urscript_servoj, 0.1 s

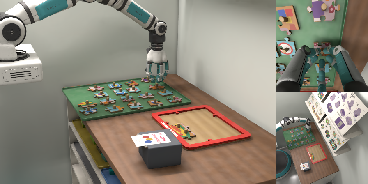R joints -12 62 62 0 56 65, 736 140 811, 0 0 -100, 59 -81 0, 24, tips 0 -19 147, 19 -6 147, 12 16 147, -12 16 147, -19 -6 147. Torso joints 662. Base. Camera -17 -1566 1423, 34 88 -34, 93 -36 0
servoj([-0.2035, 1.0878, 1.0780, 0.0004, 0.9709, 1.1391])
rq_move(217)
set_thumb([0.000, -0.019, 0.147])
set_index([0.019, -0.006, 0.147])
set_middle([0.012, 0.016, 0.147])
set_ring([-0.012, 0.016, 0.147])
set_little([-0.019, -0.006, 0.147])
set_torso([0.662])
set_base([0.000, 0.000, 0.0000])

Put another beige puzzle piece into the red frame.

servoj([-0.2049, 1.1206, 1.0661, 0.0008, 0.9502, 1.1402])
rq_move(233)
set_thumb([0.000, -0.013, 0.147])
set_index([0.014, -0.005, 0.147])
set_middle([0.009, 0.011, 0.147])
set_ring([-0.009, 0.012, 0.147])
set_little([-0.013, -0.004, 0.147])
set_base([0.000, 0.000, -0.0001])
